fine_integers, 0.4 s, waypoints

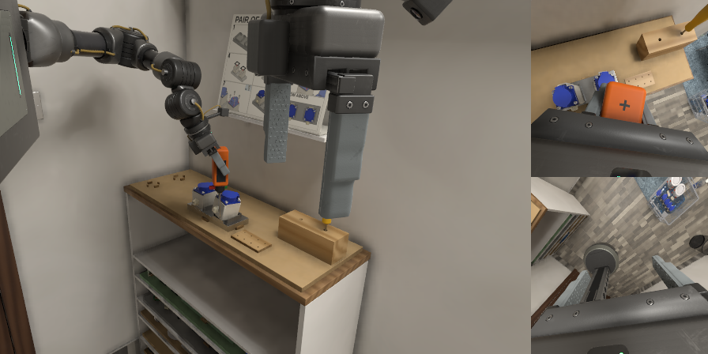R 442 -395 467, 0 0 -100, 0 -100 0, 110. L 542 329 212, 51 -3 -86, -5 -100 0, 42. Base. Camera 316 -661 570, 32 88 -35, 95 -32 5
44153,-39547,46697,31416,1,-15,11000,54211,32892,21207,30135,-818,8290,4185,0,0,0

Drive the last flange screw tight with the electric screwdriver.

44134,-39547,46699,31416,1,-11,11000,54561,32881,21383,30133,-815,8298,3180,0,2,0
